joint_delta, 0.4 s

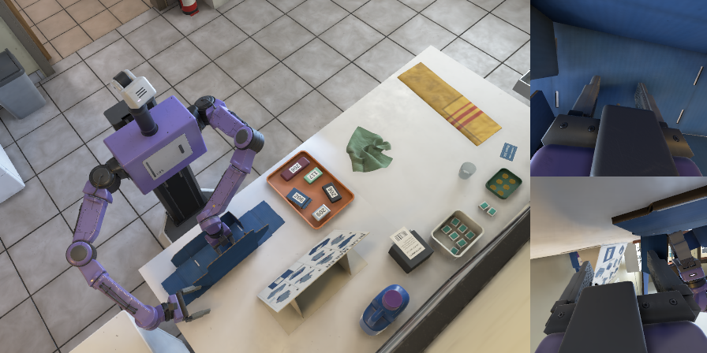R joints 75 55 84 70 2 -65 99, 608 -229 45, 24 89 -38, -97 26 0, 90. L joints 107 7 60 94 -70 -72 107, 495 -32 18, 27 1 -96, 2 -100 0, 59. Torso joints 736. Base. Camera 1125 -175 1637, -42 26 -87, 63 77 -8

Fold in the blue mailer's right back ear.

R466401522396591338475501 L488494495490498504497501 T499 B500500500
